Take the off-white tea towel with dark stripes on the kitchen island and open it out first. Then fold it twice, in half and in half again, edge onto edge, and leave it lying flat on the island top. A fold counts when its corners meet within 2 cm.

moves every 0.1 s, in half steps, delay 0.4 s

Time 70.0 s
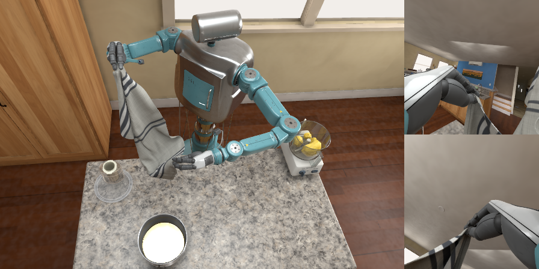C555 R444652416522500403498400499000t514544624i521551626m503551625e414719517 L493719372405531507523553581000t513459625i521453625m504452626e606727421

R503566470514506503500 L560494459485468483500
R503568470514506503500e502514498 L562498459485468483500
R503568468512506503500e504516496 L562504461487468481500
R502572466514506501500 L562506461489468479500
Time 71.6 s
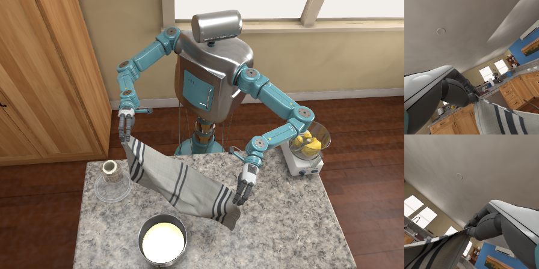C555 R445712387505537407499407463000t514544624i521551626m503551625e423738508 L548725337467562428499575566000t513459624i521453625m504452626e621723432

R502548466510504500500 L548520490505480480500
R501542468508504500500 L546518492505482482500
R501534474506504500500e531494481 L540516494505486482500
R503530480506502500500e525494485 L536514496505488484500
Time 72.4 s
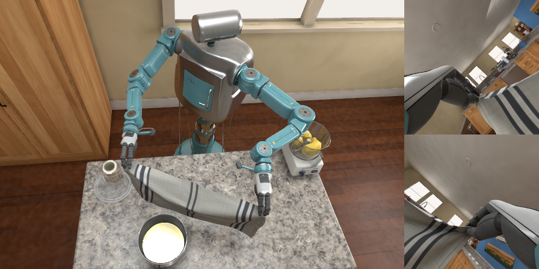C555 R445734373498549413499413451000t514544624i521551626m503551625e438741498 L571734332508570429503571570000t513458624i521453625m504452626e622723433

hold
hold
hold
hold
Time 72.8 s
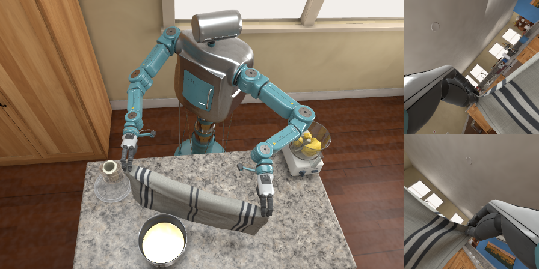C555 R445735372498550413499413450000t514544624i521551626m503551625e439740497 L573735332511570429503571570000t513458624i521453625m504452626e622723433

hold
hold
hold
hold
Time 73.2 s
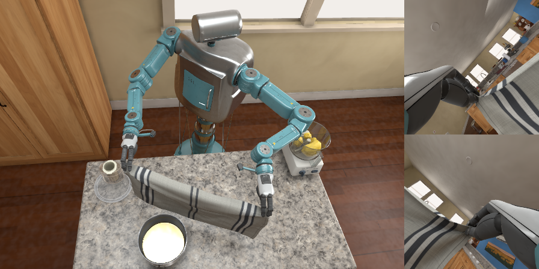C555 R445735372498550413499413450000t514544624i521551626m503551625e439740497 L573735332511570429503571570000t513458624i521453625m504452626e622723433

hold
hold
hold
hold
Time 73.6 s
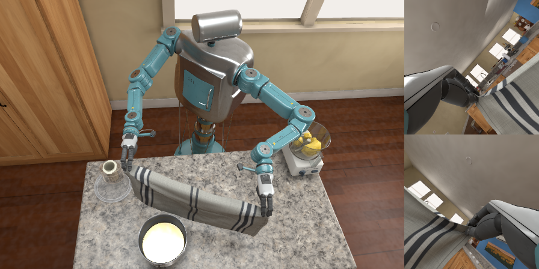C555 R445735372498550413499413450000t514544624i521551626m503551625e439740497 L573735332511570429503571570000t513458624i521453625m504452626e622723433

hold
hold
hold
hold
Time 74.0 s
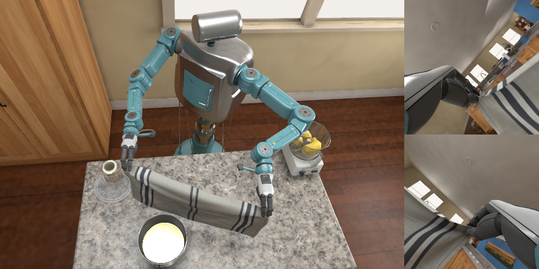C555 R445735372498550413499413450000t514544624i521551626m503551625e439740497 L573735332511570429503571570000t513458624i521453625m504452626e622723433

hold
R504526510504502500500 L505530512504496498500
R507556524510504500500 L511558527508494498500
R510570536514504501500e463522530 L512570539510494498500
R514566545514504501500e458518534 L514568547512494501500
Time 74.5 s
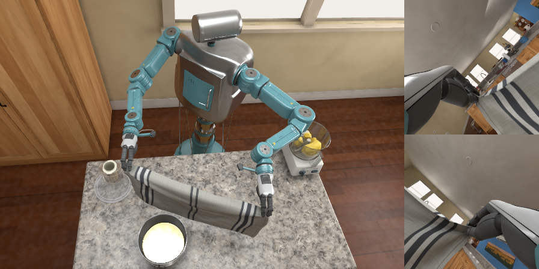C555 R445735372498550413499413450000t514544624i521551626m503551625e439740497 L573735332511570429503571570000t513458624i521453625m504452626e622723433

R518566555514504501500e456520538 L518566555514494501500
R521566563514502499500e458520542 L519566561514494501500
R521564565516502499500e462520542 L521564565514494501500
R521566567516502499500e468522541 L521566567516494501500
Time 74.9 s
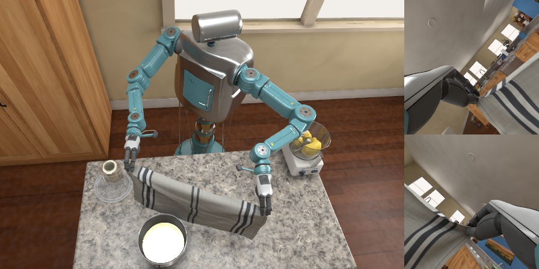C555 R447744376497555417498416445000t514544624i521551626m503551625e435744501 L574745337513573433501568574000t513458624i521452625m504452626e624724435

R521566565516502499500 L523566565516494501500e521504527
R521564565516502499500e483510519 L521564565516494501500e519504525
R521564565516502499500e484522537 L521566565516494499500e515504523
R519562563514500499500e488528538 L519564563514494501500
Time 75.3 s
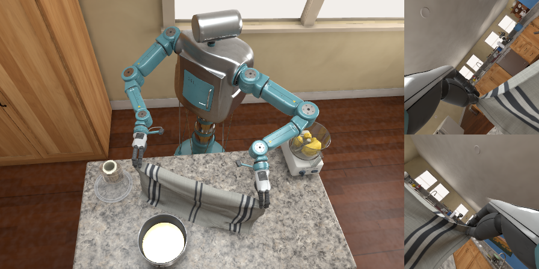C555 R451759389495563423496422437000t514544624i521551626m503551625e426748509 L578759349515579441497560580000t513458624i521452625m504452626e630724441

R517566557514500499500 L519566557514494501500
R516560549514502501500 L516562549512494501500
R516558545514502499500 L516558545512496501500
R516560547514500499500 L516558547512496501500
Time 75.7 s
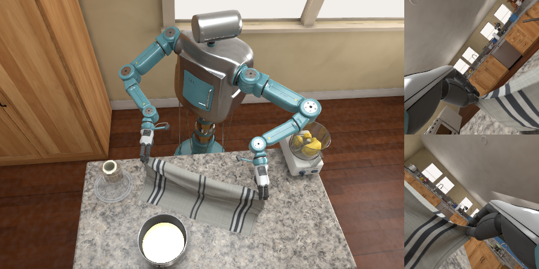C555 R455773404494571430494430429000t514545624i521551626m503551625e421753517 L583773364518585450494551586000t513458624i521452625m504451626e634724446

R516560547512500499500e497518522 L516560547510496502500
R514560545512500499500 L514560547510496502500
R514560545514502499500 L514560545512496501500
R516558547514502501500 L514560545512496501500
